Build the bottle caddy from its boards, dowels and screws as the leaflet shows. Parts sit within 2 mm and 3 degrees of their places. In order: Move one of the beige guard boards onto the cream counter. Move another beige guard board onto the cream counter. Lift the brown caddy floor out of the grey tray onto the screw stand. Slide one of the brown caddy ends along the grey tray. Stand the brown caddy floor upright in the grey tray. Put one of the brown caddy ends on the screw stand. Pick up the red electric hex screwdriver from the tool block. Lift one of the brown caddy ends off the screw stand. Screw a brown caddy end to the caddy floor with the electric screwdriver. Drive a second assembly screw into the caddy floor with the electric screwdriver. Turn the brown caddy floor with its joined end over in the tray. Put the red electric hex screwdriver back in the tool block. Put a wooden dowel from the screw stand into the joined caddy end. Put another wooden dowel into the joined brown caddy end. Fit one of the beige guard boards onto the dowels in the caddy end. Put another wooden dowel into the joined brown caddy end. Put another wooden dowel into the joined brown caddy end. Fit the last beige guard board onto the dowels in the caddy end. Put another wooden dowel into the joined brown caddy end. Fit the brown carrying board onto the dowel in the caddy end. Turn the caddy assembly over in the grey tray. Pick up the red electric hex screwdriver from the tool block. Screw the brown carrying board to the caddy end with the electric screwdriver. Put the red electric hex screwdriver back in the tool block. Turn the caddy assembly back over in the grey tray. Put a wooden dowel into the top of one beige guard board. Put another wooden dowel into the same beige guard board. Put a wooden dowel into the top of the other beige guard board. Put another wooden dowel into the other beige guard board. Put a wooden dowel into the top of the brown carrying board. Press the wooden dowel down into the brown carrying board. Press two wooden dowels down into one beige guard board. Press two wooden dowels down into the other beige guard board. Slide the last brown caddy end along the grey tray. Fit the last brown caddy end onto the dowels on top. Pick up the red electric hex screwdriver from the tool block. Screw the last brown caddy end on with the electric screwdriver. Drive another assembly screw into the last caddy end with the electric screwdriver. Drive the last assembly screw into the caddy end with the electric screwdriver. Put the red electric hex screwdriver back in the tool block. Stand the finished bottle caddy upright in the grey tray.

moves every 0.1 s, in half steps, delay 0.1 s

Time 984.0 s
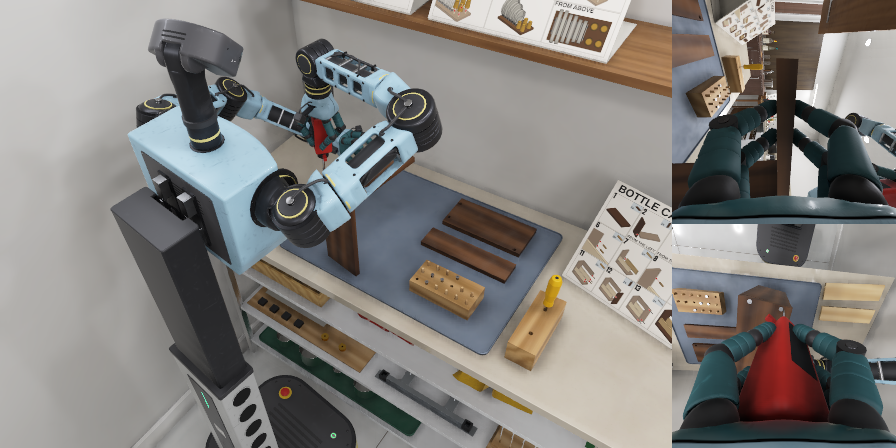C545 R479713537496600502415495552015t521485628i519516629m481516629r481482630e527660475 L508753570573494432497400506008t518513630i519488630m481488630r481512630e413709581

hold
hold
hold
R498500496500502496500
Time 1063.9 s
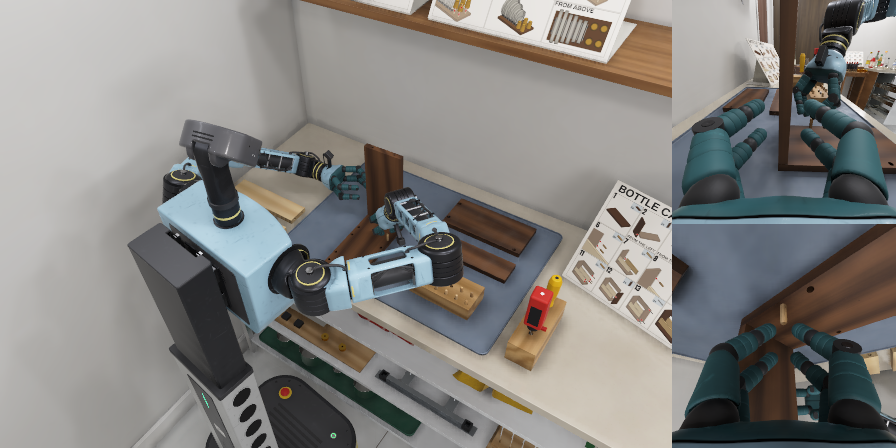C545 R516806552484586548404499470015t518484631i519516631m481515631r481485631e541735455 L499794583582498442442498418039t519528631i519472631m481472630r481528631e394758587

Rt500504500i500497500m500496500r500504500
Rt500505500i500496500m500495500r500505500
Rt500505500i500496500m500495500r500505500
Rt500505500i500496500m500495500r500505500
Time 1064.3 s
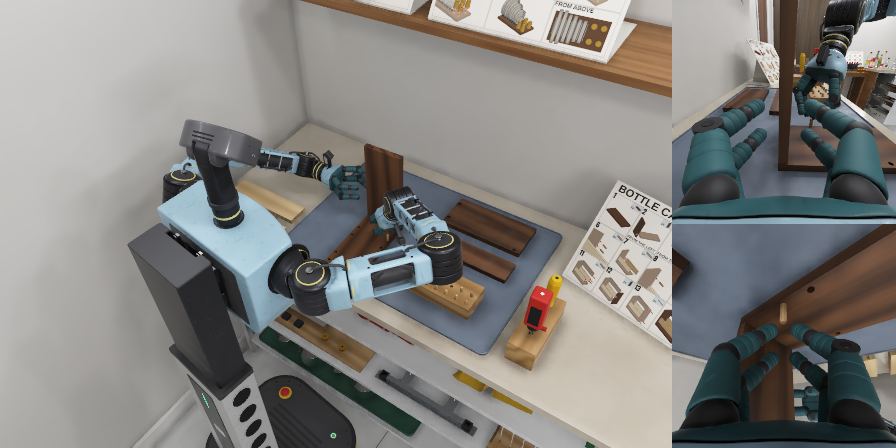C545 R516806552485587547405500469010t518487631i519514631m481513631r481487631e541734455 L500794583582498442442498418039t519528631i519472631m481472630r481528631e394758587

Rt500505500i500496500m500495500r500505500
Rt500505500i500496500m500495500r500505500
Rt500504500i500496500m500495500r500504500
R500504498i500496500r500503500
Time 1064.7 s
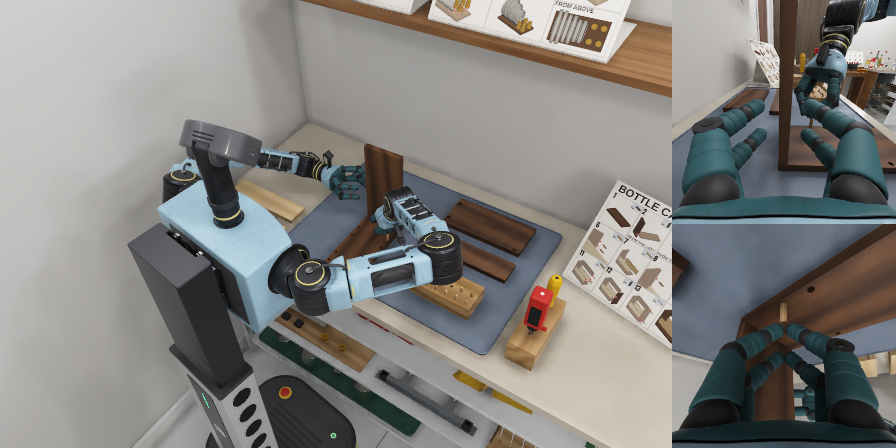C545 R516806552485587547405500469000t518493631i519510631m481507631r481493631e541734455 L499794584582498442442498418039t519528631i519472631m481472630r481528631e394758587

R498510498i500497500m500498499r500502499
R498516498t500505498i500494498m500493497r500508497
R498518498i500495498r500507497
R498522498t500507497i500492496m500490495r500511495
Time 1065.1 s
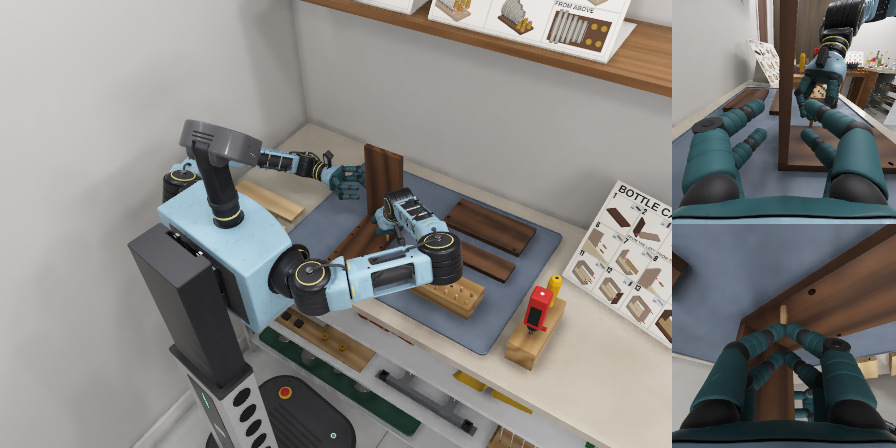C545 R516807552485587548405500469000t518495631i519508631m481506632r481493632e541735455 L499794583582498442442498418039t519528631i519472631m481472630r481528631e394758587

R498524498
R498526498
R498528498
R498518496
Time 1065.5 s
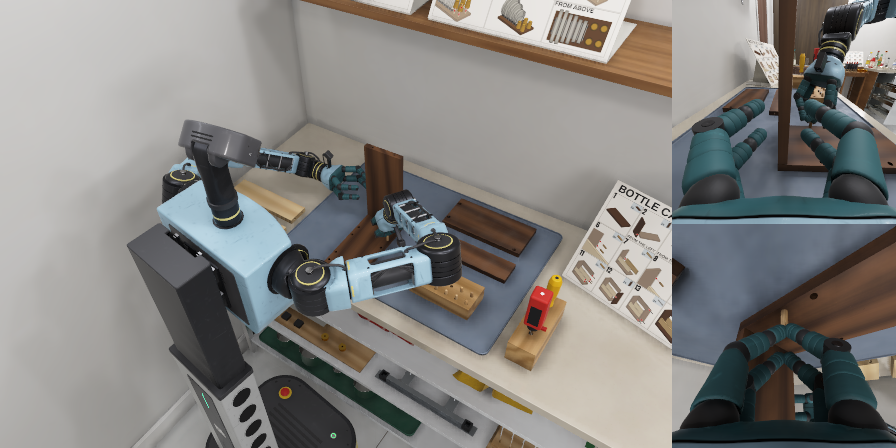C545 R516809553485587548405500469000t517497630i519507631m481506631r481494631e540736456 L499794583582498442442498418039t519528631i519472631m481472630r481528631e394758587

R498504496
R498492496t502505498i500490496m500489495r500511495
R498480498
R498478498t501504499i500491497m500490496r500510496
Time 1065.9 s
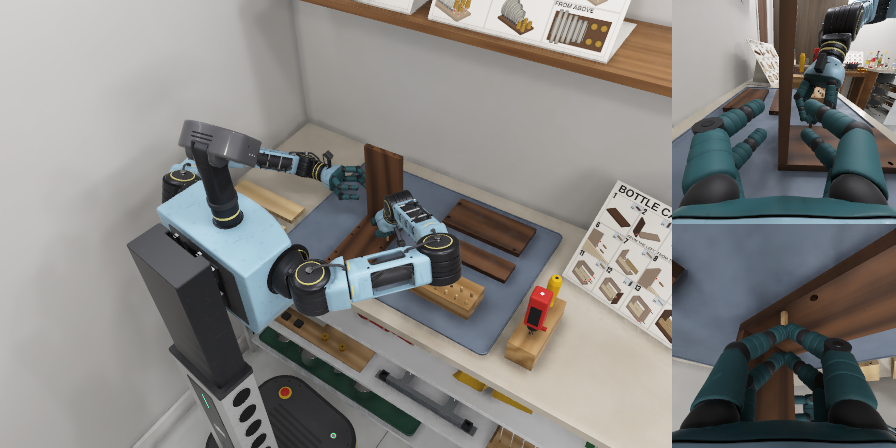C545 R516809553485587547405500469000t517497630i519508631m481506631r481494631e540736456 L499794584582498442442498418039t519528631i519472631m481472630r481528631e394758587

Rt501505498i500490496m500489495r500511495e500486498
Ri500489495m500488495r500512495
Rt500506497m500488494r500512494
Rt500507497i500487494m500487494r500513494
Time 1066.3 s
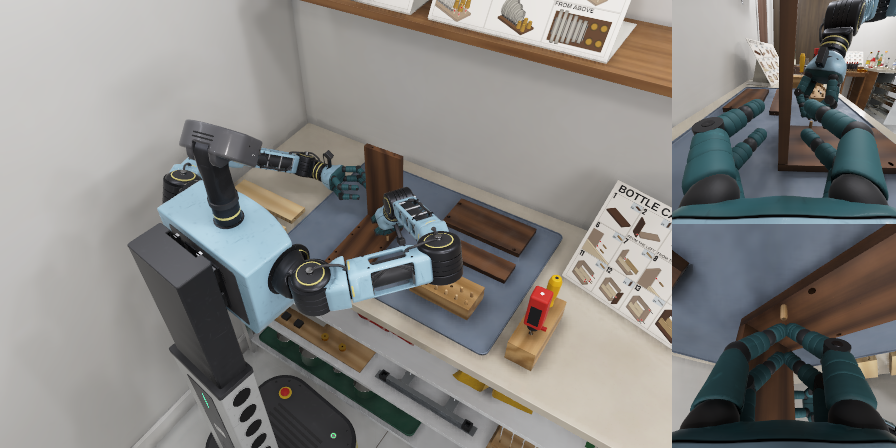C545 R516807552485587547405500469000t518497631i519508631m481506631r481494631e540734455 L499794583582498442442498418039t519528631i519472631m481472630r481528631e394758587

hold
R498498498
Rt500505497i500490495m500490495r500510495
Rt500501499i500496498m500495498r500505498
hold
Rm500495497r500505497
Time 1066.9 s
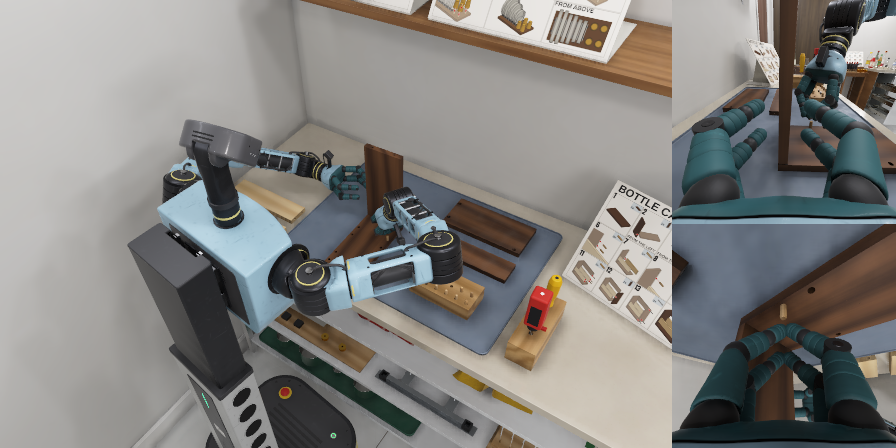C545 R516806552485587547405500469000t518496631i519509631m481506632r481494632e540734455 L499794583582498442442498418039t519528631i519472631m481472630r481528631e394758587

R502494494t500501499i500496498m500496497r500504497
R508482484500502500500t500496500i500501499m500501499r500499499
R518472466500504500500t500489501i500507500m500509500r500491500
R530474444500506500500t501487501i500510500m500512500r500488500
R541480424500510500500i500508500
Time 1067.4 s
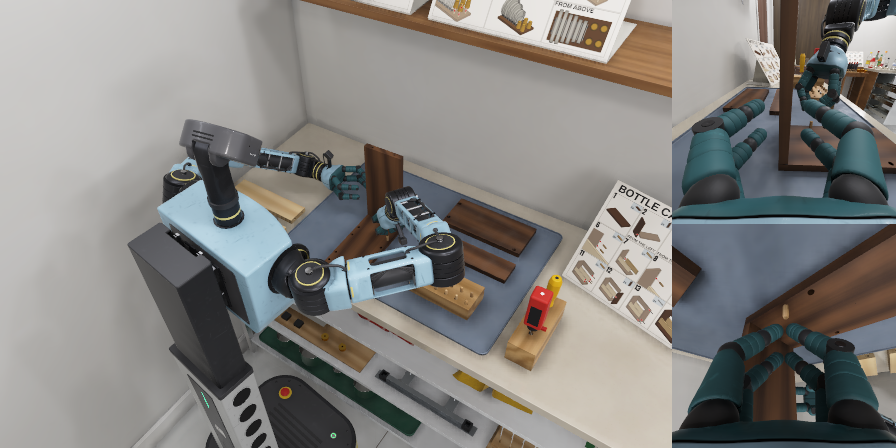C545 R518803549485587548404500471006t518489631i519512631m481510631r481490631e541733452 L499794584582498442442498418039t519528631i519472631m481472630r481528631e394758587

R551484406500512500500t500495500m500506500r500494500
R557486396500514500500m500502500r500498500
R559486392500514500500e487500388
R557486396498512500500
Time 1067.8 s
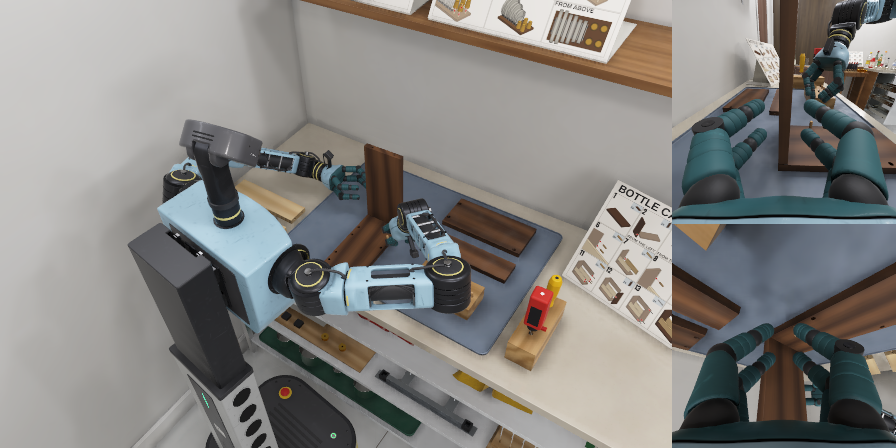C545 R526801536489586549403500477019t518482631i519518631m481518631r481482631e542733436 L500794583582498442442498418039t519528631i519472631m481472630r481528631e394758587

R551486406498512502500t500501500i500499500m500499500r500501500
R543490420498510502500
R536498434498508500500
R528506450500506500500
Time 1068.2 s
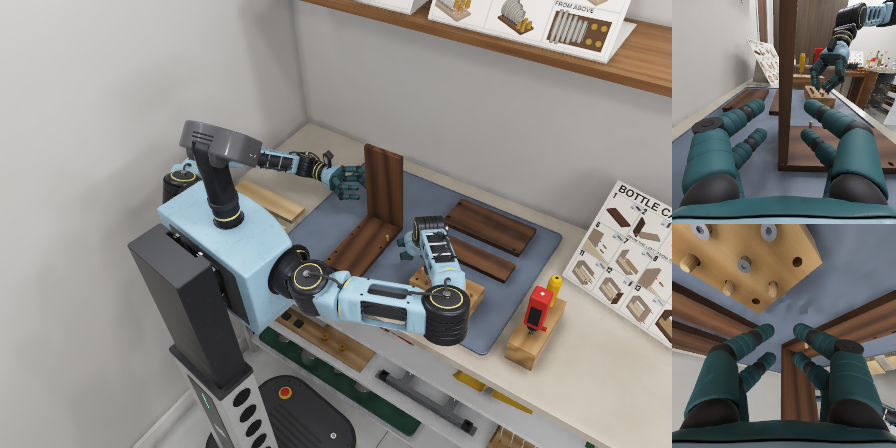C545 R536798519492586550401500484018t518483631i519517631m481517631r481483631e538734418 L500794583582498442442498418039t519528631i519472631m481472630r481528631e394758587

R516516468
R506520484
hold
hold
